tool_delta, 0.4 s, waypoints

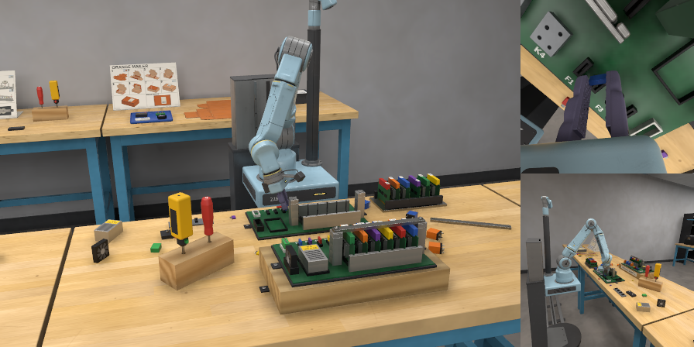R 68 646 1519, 34 94 -11, -30 0 -95, 18. Base. Camera 686, -1 33 94, 100 2 0

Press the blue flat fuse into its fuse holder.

R481513466511494466482 B500500500
